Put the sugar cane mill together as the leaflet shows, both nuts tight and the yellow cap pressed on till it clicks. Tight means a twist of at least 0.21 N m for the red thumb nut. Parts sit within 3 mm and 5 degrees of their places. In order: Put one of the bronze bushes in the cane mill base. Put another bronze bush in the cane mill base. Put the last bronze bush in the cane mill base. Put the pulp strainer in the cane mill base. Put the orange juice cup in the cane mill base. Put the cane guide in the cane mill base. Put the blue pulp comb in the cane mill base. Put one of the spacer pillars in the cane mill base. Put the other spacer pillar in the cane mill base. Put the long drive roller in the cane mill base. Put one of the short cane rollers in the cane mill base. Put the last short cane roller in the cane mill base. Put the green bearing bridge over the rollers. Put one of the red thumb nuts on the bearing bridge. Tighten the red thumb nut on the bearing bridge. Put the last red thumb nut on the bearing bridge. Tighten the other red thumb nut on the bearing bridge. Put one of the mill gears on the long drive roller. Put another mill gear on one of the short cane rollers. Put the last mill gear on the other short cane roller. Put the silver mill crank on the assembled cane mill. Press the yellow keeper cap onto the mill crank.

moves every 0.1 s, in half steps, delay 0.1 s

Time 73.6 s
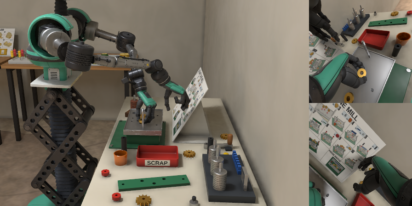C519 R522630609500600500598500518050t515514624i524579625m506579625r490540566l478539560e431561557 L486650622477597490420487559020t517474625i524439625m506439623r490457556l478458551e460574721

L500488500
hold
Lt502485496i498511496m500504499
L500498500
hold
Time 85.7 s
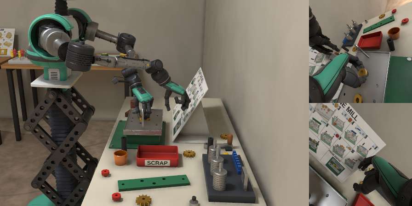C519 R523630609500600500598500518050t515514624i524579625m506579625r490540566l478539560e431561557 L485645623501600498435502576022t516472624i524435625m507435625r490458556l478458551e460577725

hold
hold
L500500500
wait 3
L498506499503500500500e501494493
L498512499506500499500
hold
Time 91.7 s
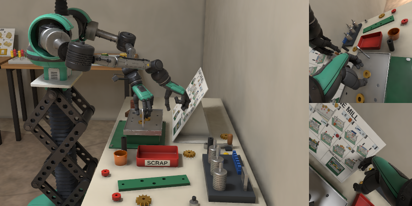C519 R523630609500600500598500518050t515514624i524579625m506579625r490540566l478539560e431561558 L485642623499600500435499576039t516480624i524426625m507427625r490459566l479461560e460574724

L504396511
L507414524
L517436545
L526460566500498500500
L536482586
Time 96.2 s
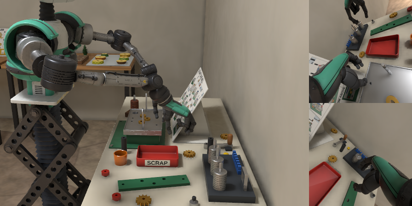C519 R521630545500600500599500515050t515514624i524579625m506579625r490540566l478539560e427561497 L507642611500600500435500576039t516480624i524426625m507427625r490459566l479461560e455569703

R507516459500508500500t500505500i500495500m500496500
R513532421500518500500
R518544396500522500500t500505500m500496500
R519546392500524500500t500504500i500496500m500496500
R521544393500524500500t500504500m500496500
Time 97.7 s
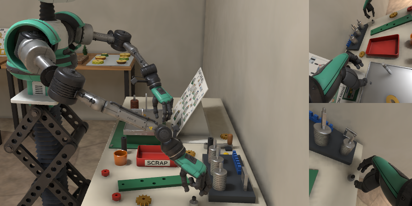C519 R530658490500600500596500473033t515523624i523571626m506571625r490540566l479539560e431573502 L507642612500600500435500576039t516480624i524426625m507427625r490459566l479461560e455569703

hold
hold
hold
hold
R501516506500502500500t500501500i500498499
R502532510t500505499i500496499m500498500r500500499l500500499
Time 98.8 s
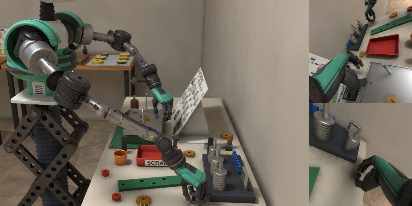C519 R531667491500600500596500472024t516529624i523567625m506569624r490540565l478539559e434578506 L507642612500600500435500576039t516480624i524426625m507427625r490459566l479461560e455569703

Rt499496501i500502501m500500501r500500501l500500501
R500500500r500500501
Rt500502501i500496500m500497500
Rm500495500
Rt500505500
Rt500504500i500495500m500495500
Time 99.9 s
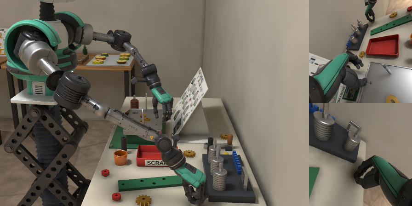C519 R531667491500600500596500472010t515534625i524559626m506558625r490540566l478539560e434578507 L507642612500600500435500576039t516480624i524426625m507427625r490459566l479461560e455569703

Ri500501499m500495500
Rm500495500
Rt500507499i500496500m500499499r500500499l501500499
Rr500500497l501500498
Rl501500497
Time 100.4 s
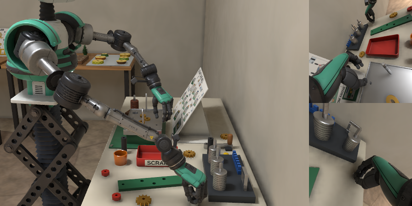C519 R531667491500600500596500472007t515533625i524558625m506552626r490540566l478539560e434578507 L507642612500600500435500576039t516480624i524426625m507427625r490459566l479461560e455569703

Rt501505499i499495499m500499499r500500497
Rm500498499r500501498l500500498
Rt502505498r500501498l500501498
Rr500501498
Rt502506498i499495498m500499500l500501498
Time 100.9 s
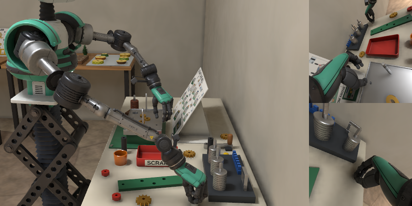C519 R531667491500600500596500472005t515534625i524557626m506553624r490541562l479540556e434578507 L507642612500600500435500576039t516480624i524426625m507427625r490459566l479461560e455569703

R500496500r499501498 L504496501
R500474500 L533478501
R500446500e487464474 L564456501500498500500
R500416500e481448464 L583442503
R499400502 L580446503
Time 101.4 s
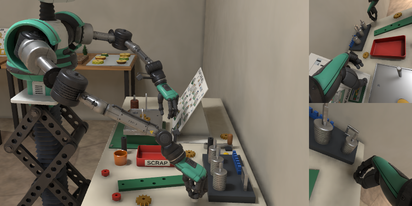C519 R531660491500600500596500472005t515534624i525557626m506553625r490541560l478541554e432575504 L515636612500600500434500575039t516480624i524426625m507427625r490459566l479461560e456567701

R497390500i498494498 L550464502
R499386502t502507498 L520484501
R499388502t502508498r500501499l500500499
R499388502r500501498
R499388502
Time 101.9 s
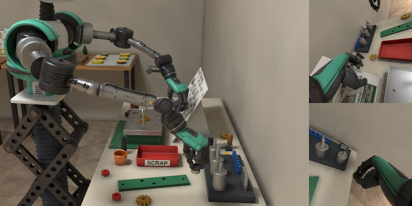C519 R531634491500600499596500472005t515535624i524557626m506552625r490542559l478541554e426563496 L524630612500600500434500575039t516480624i524426625m507427625r490459566l479461560e459564697

R499394502502498501500i499493498l501501499e486462489 L500500500
R500432500
R500472500
Rt503507498
Rt503505499i498495498m500501500l500499501
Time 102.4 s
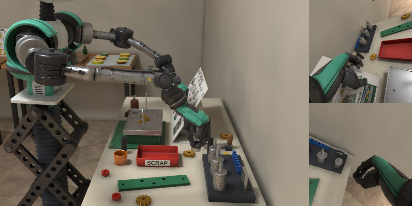C519 R531617491500600500596500472005t515535624i525557626m506553625r490542558l479542552e423557494 L524630612500600500434500575039t516480624i524426625m507427625r490459566l479461560e459564697

Rr500499501
B500504500
Rm500499499 B500515499
Rm500499500r500500501l501500501 B500530498
B501542497
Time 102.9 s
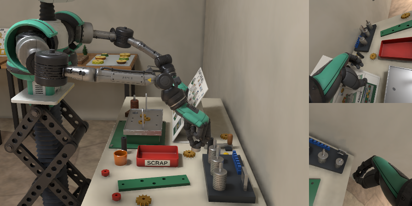C519 R531617493500600501596500472006t516534625i524557626m506553624r490541559l478541553e423557496 L524630614500600501434500575039t516480624i524426625m507427625r490459566l479461560e459564699

Rr500500501 B501547497
B501544497
Rt501506498 B500533498
B500517499
hold
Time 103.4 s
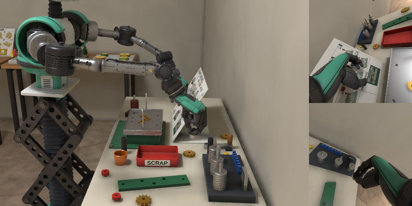C519 R531616515500600499596500471006t516534625i524557626m506553625r490542560l479541554e423557516 L526630636500600499435501576039t516480624i524426625m507427625r490459566l479461560e461564718

hold
hold
hold
hold
R473498540500498500500
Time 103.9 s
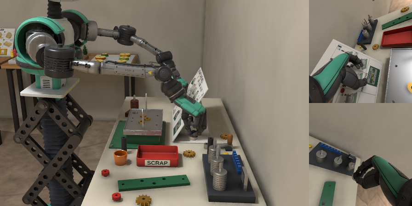C519 R531617513500600500596500471006t515534624i524557626m506553625r490542560l479541554e423557517 L525630634500600500435500576039t516480624i524426625m507427625r490459566l479461560e461564719

R445500571500496500500
R428502591500496500500
R428500594500496500500t502507498i499494498m500499499 L497498497
R430500598502496501500r500500499l500500499
R430500598500496503500t502508498i499493498m500498499
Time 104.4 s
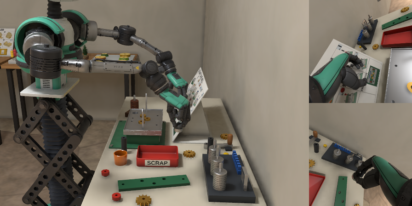C519 R518617531501600500597499474005t515534624i524557626m506552624r490542560l479541554e414556512 L525630634500600500435500576039t516480624i524426625m507427625r490459566l479461560e461564719

R430500598500494503500r500501498
R429500597l500501499
R429500597502496501500
R429500597502496501500
R431500596502494501500e506496502
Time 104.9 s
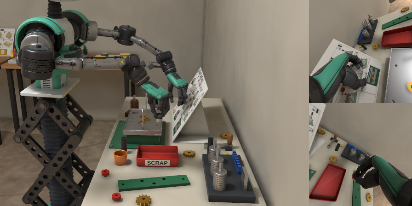C519 R501617556500600500597500478004t515535624i525557626m506552624r490542558l478541553e408556510 L525630634500600500435500576039t516480624i524426625m507427625r490459566l479461560e461564719

R433500598500494503500
R439500600499494502500
R443504601
R454502604502496501500
R461504608502494501500e578510538
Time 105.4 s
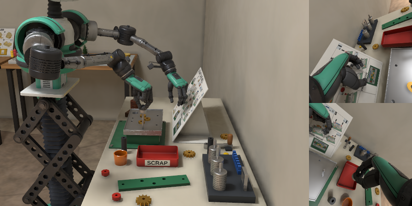C519 R486617580500600500598500481004t515535624i525557626m506552624r490542558l478541553e413557512 L525630634500600500435500576039t516480624i524426625m507427625r490459566l479461560e461564719

R470504612e592508549
R477504613499494502500
R483502615499494502500
R485504617502494501500
R483504618502496501500m500501500r500500499
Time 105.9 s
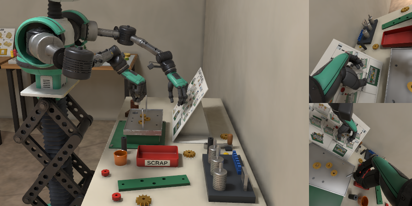C519 R479618609500600500599500486004t515535624i525557626m506552624r490542558l478541553e435560525 L525630634500600500435500576039t516480624i524426625m507427625r490459566l479461560e461564719

R482504617500496500500e577516605
R482504617500494500500e567514611
R485504617501494498500e554512611
R485504617501494498500e544516614
R484506614e534514613
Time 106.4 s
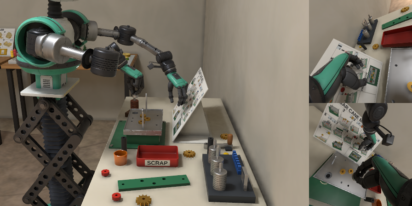C519 R476619638500600501600500490005t515535624i525557626m506553624r490542557l478541553e454565551 L525630634500600500435500576039t516480624i524426625m507427625r490459566l479461560e461564719

R486522599502496501500e520520599
R489538579502496501500t502506499m500499500e508522576
R493570546t502507498e498534547
R496592520e493540525
R500592503
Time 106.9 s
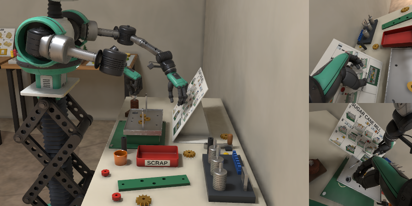C519 R473629658499600501600501493005t515535625i525557626m506552624r490542557l478541553e459570574 L525630634500600500435500576039t516480624i524426625m507427625r490459566l479461560e461564719

R501574498
R500548497
R498528499
R500512500
Rt502505499i498494498m500501500r500500501
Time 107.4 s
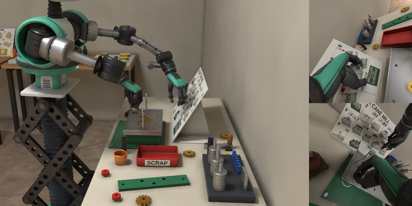C519 R473643658499600501600501493005t515535624i525557626m506552624r490542557l478541553e457578575 L525630634500600500435500576039t516480624i524426625m507427625r490459566l479461560e461564719

Rl501499501
Rr500499502
hold
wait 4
R500498497
hold
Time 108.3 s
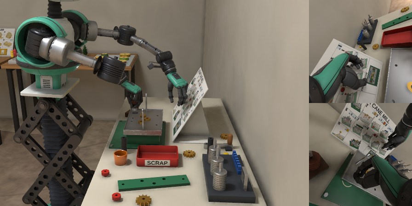C519 R473644658499600501600501493006t515534625i524557626m506553624r490541559l479540554e457578575 L525630634500600500435500576039t516480624i524426625m507427625r490459566l479461560e461564719

hold
hold
R499506494502500491500
R502510488504500485500
R500510490505500488500
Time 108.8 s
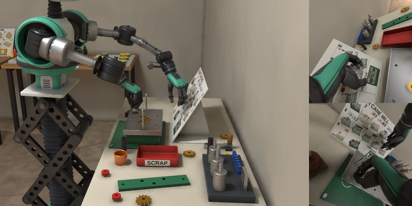C519 R473644657503600502600498493006t515534625i524557626m506553624r490541559l479540554e457578575 L525630634500600500435500576039t516480624i524426625m507427625r490459566l479461560e461564719

R499502494502500494500
R498500499
hold
hold
R500504503
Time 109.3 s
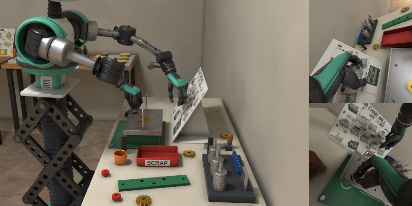C519 R474645656507600503600494493006t515534625i524557626m506553624r490541559l479540554e456579573 L525630634500600500435500576039t516480624i524426625m507427625r490459566l479461560e461564719

R500508503
R502510501499500502500
R503510497e502496501
hold
R501502498
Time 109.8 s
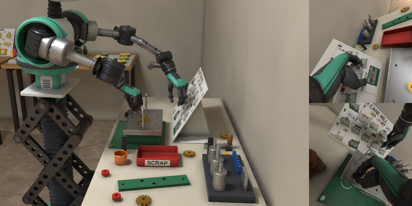C519 R474647656506600503600494494006t515534625i524557626m506553624r490541559l479540554e456579574 L525630634500600500435500576039t516480624i524426625m507427625r490459566l479461560e461564719

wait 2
R500500497
R500502497
R501506498
R500510500t501505499i499495498l500500501
R499512502r500500501
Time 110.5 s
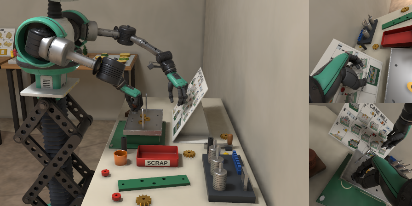C519 R474648656506600503600494494006t515534625i524557626m506553624r490541559l479540554e456579574 L525630634500600500435500576039t516480624i524426625m507427625r490459566l479461560e461564719

R499510502
R499506502
hold
Rt502506498m500499500
hold
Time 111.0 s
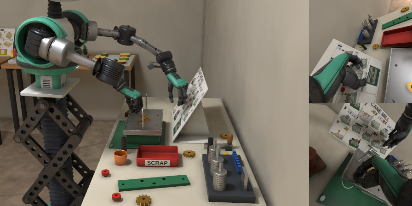C519 R474650656506600503600494494006t515534625i524557626m506553624r490541560l478540554e456580574 L525630634500600500435500576039t516480624i524426625m507427625r490459566l479461560e461564719

R500500500
Ri499494498
hold
Rt501503499i499497499
Rt500500501i499500500
